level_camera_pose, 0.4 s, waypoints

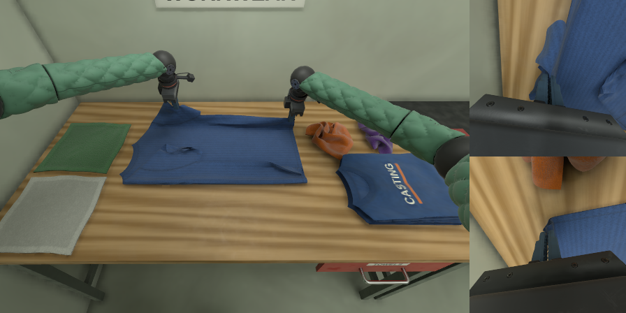R 242 637 777, 0 99 16, 0 16 -99, 4. L -250 592 809, 0 98 20, 0 20 -98, 3. Base. Head 0 48. Camera 1503, 0 75 66, 100 0 0
R561659444500599516500516401004 L438648452500598520500520402003 B500500500 E500500

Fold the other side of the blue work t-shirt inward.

R561657436500597526500526403000 L437644437500596528500528404000
